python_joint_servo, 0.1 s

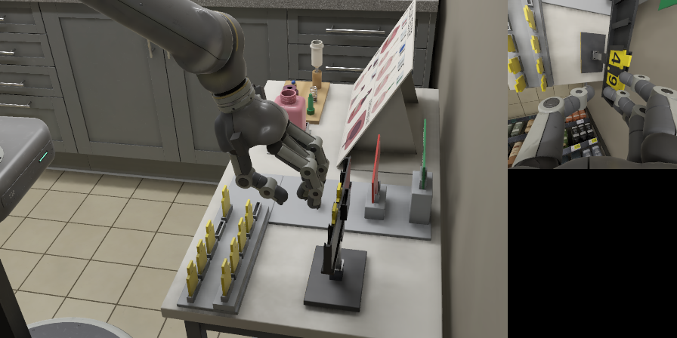R joints 26 21 25 104 -22 43 -5, 674 -42 232, 35 2 -93, 93 -5 35, 15, tips 0 -8 174, 30 54 178, 0 31 178, -30 54 178. Torso joints 737. Base. Camera 814 -834 835, -19 80 -57, 98 19 -6
arm.servo_j([0.455, 0.374, 0.442, 1.807, -0.381, 0.743, -0.084])
arm.gripper.move(0.015)
arm.move_thumb(0.000, -0.008, 0.174)
arm.move_index(0.030, 0.054, 0.178)
arm.move_middle(0.000, 0.031, 0.178)
arm.move_ring(-0.030, 0.054, 0.178)
torso.move(0.737)
base.move(0.000, 0.000, 0.000)

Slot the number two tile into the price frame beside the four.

arm.servo_j([0.475, 0.307, 0.449, 1.961, -0.335, 0.645, -0.059])
arm.move_index(0.030, 0.055, 0.178)
